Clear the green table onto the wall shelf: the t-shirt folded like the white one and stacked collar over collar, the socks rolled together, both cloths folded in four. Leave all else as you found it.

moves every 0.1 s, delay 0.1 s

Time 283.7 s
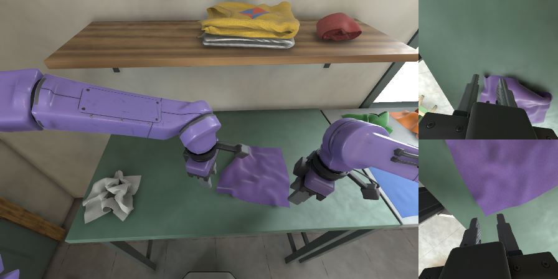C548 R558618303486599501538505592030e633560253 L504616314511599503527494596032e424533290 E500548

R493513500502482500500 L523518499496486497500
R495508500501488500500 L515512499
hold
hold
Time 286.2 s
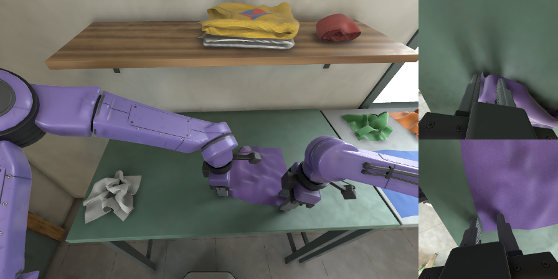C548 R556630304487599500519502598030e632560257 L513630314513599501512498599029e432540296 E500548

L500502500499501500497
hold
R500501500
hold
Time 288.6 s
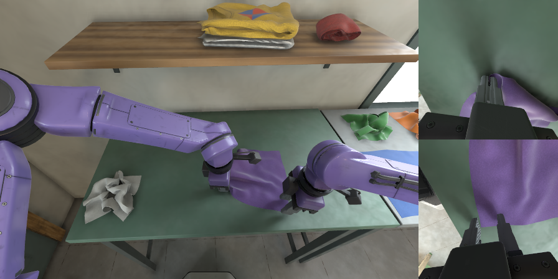C548 R555627300489599505516497599030e632561254 L513630314514599501513497599002e432540296 E500548

hold
R499503500
R498506500
R498508499
R498509499
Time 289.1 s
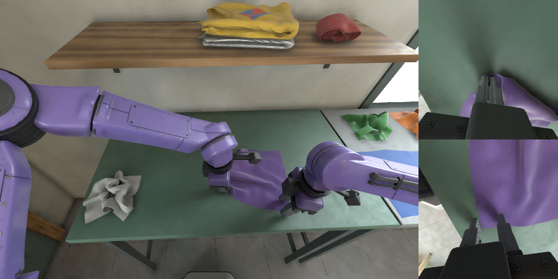C548 R555628300489599504516497599030e632561255 L513630314514599501513497599002e432540296 E500548

R499508499
R499506500
R499504500
hold
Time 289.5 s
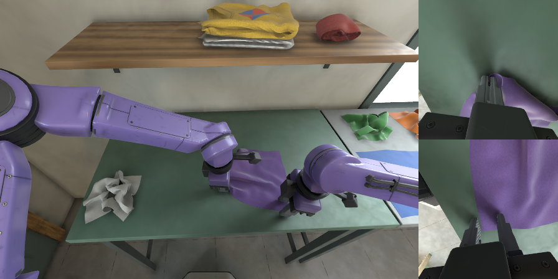C548 R555630300489599505516497599030e632561256 L513630315514599501513497599002e432540296 E500548

R499503500 L500503500499500500500
R499502500
hold
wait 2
R499502500500500501486
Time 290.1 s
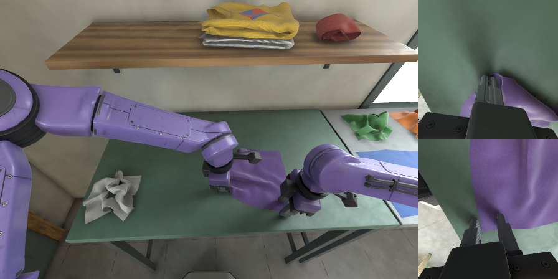C548 R555630300489599505516497599030e632561256 L513630315513599501512498599002e432540296 E500548

hold
hold
R500502500
R500502500499500500492
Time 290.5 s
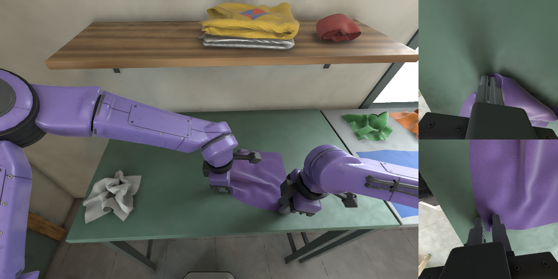C548 R555630300489599505516497599016e632561255 L513630315514599501512498599002e432540296 E500548

R500502500499500500492
R500502500499500500495
hold
hold
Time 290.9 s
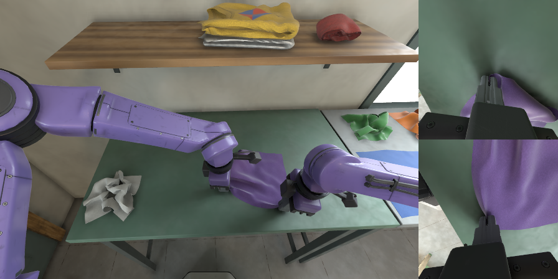C548 R555630300489599505516497599002e632561256 L513630315514599501512498599002e432540296 E500548

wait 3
R500501500500501500500 L499502499
R499496501501503500500 L497497498500503499500
R499489503501506500500 L495490497501507499500
R496479506503507500500 L491479497503510499500
R493470508504507500500 L487470497504510499500
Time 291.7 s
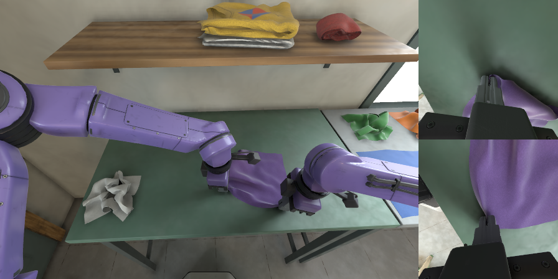C549 R554627300489599506520496598002e632560255 L512627313515599501518497598002e429539295 E500548

R488462510505503499500 L481462498506505499500
R482457513506499499500 L476458500507500499500
R476454516507495499500 L471454502507496499500
R471452517508493499500 L467452502507494499500
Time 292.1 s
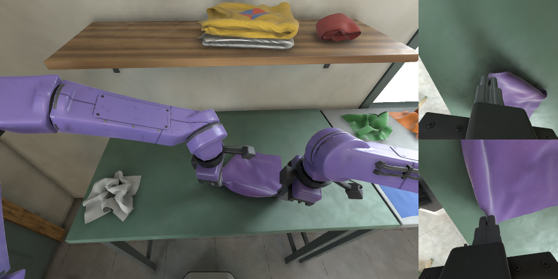C548 R550615304490599512522490597002e628551258 L505615313516598507520489597002e420533288 E500548

R467450515508492499500e476463516 L465450502507492499500
R466450513508492499500e475464513 L463450502508492499500
R465451508508492499500e476468511 L463451500508492499500
R466453504509492499500 L464452498509492499500
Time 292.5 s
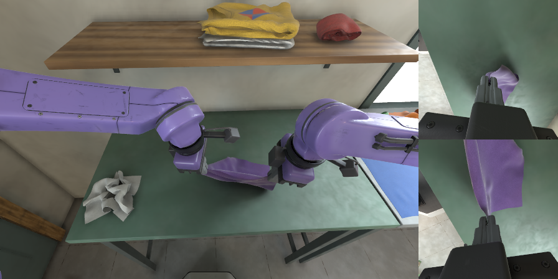C549 R540599309490598520513481597002e621540262 L494599314517597517512481597002e408528277 E500548

R467454500509492499500 L465454493509492500500
R467455498510492500500 L465455489509492500500
R467455497510492500500 L465456485509492500500
R467457495510492500500 L466457482509492500500e468506463
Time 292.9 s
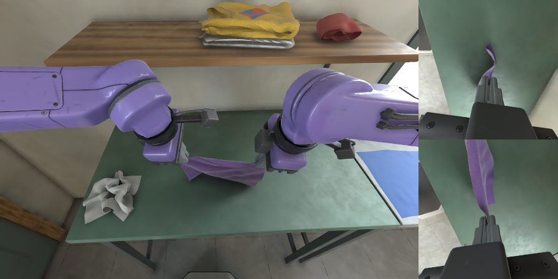C548 R530585309489595529505471596002e614531262 L484585311516595528504471596002e397526265 E500548

R470462494508493500500 L469462481508493500500e471512472
R474468494507494500500 L474468483507494501500e475514480
R483479496 L482479488505495501500e484512489
R491489498503497500500 Le491507495
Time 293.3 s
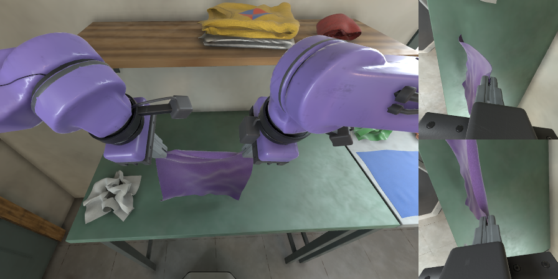C548 R521574307487593536498464593002e608524262 L475575306514592536498464593002e389530257 E500548

hold
hold
hold
hold
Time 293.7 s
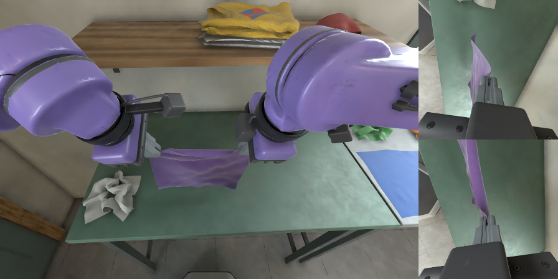C549 R520573307487592537497463593002e607524261 L474573305513592537497463593002e388531257 E500548

hold
hold
hold
hold
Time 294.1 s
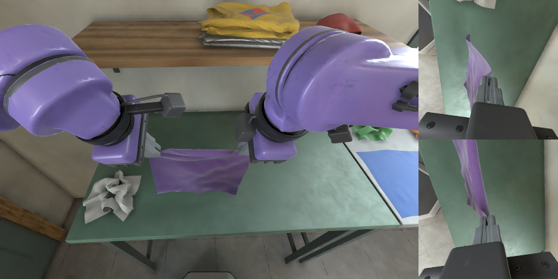C548 R520573307487592537497463593002e608524261 L474573305513592537497463593002e388531257 E500548

hold
hold
hold
hold
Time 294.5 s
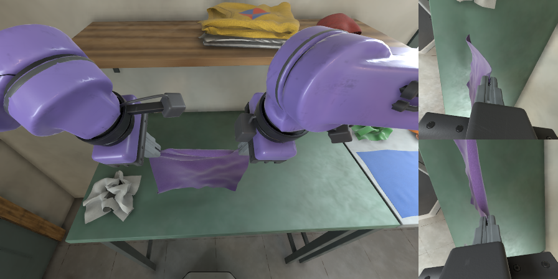C548 R520573307487592537497463593002e608524261 L474573305513592537497463593002e388531257 E500548

hold
hold
hold
hold
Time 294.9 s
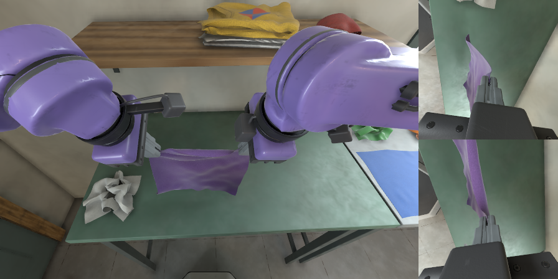C548 R520573307487592537497463593002e608524261 L474573305513592537497463593002e388531257 E500548

hold
hold
hold
hold
